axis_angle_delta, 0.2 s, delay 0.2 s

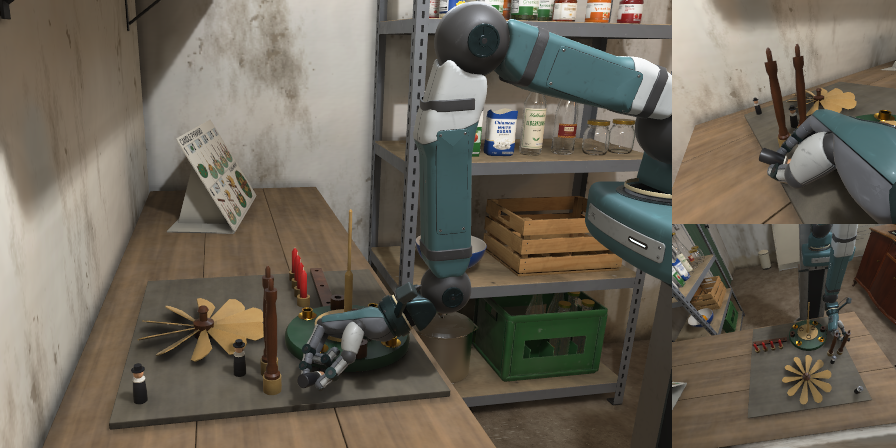R 590 73 51, 51 57 -64, 76 -65 3, 5, tips 16 32 124, 16 60 126, 6 44 70. Camera 608 848 521, -6 -96 -29, -100 5 2

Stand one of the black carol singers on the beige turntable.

position: -0.6 -1.4 0.7; rotation: -0.92 0.00 0.40 9.2; gripper: 0.0; thumb: 0.1 0.4 -0.1; index: 0.1 -0.4 -0.1; middle: 0.0 0.0 0.0
